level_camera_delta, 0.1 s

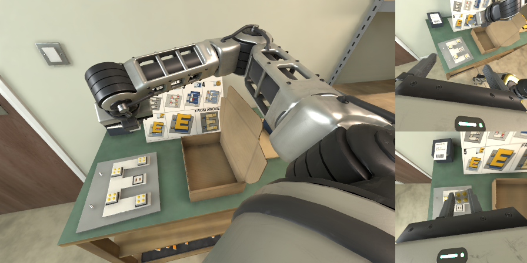R -192 258 353, -26 76 59, 91 0 40, 31. L -360 105 40, 27 64 72, 93 0 -35, 110. Base. Head -44 40. Camera 524, 0 65 76, 100 0 0

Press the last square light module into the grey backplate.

R476540476502510501469 L500500500500500500500
